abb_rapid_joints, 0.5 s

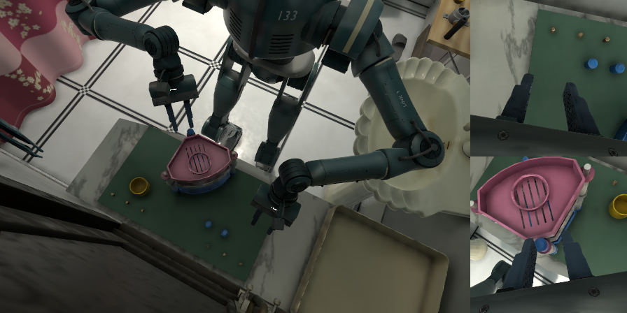R joints 73 47 -65 134 -113 81 41, 404 -79 226, 43 38 -82, 67 -75 0, 31. L joints 70 54 -77 110 -125 74 55, 528 228 122, 48 -3 -88, -6 -100 0, 37. Torso joints 370. Base. Camera 655 178 899, -33 -13 -94, -45 89 3
T_ROB_R: MoveAbsJ [72.9,46.7,-64.5,134.0,-113.1,80.8,41.3], vmax, fine, tool0;
T_ROB_R: g_MoveTo 31.1;
T_ROB_L: MoveAbsJ [70.5,53.8,-77.0,110.1,-124.9,73.6,54.8], vmax, fine, tool0;
T_ROB_L: g_MoveTo 37.5;
Set_torso [370.1];
Set_base [0.0,0.0,0.0];

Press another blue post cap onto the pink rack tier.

T_ROB_R: MoveAbsJ [70.8,55.0,-63.1,127.0,-115.7,83.3,46.6], vmax, fine, tool0;
T_ROB_R: g_MoveTo 39.7;
T_ROB_L: MoveAbsJ [67.9,39.3,-80.5,93.3,-126.7,62.0,41.1], vmax, fine, tool0;
Set_base [-0.2,0.0,0.0];
